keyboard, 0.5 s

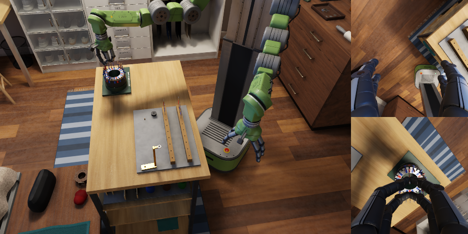R -373 886 1224, 0 100 1, -81 -1 58, 0, tips 19 -5 145, 18 6 146, -18 4 145, -18 -5 145. L 271 870 635, 0 100 0, -82 0 58, 126, tips 18 74 147, 18 -74 147, -18 -74 147, -18 74 147. Base. Camera 1908, 0 74 68, 100 0 0

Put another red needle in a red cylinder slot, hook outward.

R> a3 f10 s5 j1
